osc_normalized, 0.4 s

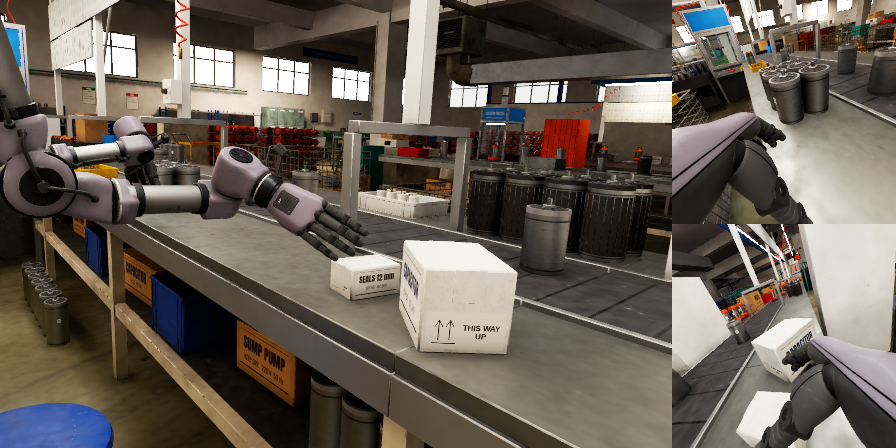R 567 -376 124, 80 -18 -57, -22 -98 0, 96, tips 15 -12 123, 26 105 124, 5 106 125, -16 106 122, -40 102 103. L 543 425 102, 40 -1 -92, -10 -99 -3, 96, tips 15 12 123, 26 -105 124, 5 -106 125, -16 -106 122, -40 -102 103. Base. Camera -26 -997 302, 67 72 -19, 74 -67 5

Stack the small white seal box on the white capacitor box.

[0.056, -0.033, -0.104, 0.000, 0.000, 0.000, -1.00, 0.000, 0.000, 0.000, 0.000, 0.000, 0.000, 0.000, 0.000, 0.000, 0.000, 0.000, 0.000, 0.000, 0.000, 0.000, 0.000, 0.000, 0.000, 0.000, 0.000, 0.000, -1.00, 0.000, 0.000, 0.000, 0.000, 0.000, 0.000, 0.000, 0.000, 0.000, 0.000, 0.000, 0.000, 0.000, 0.000, 0.000, 0.000, 0.000, 0.000]
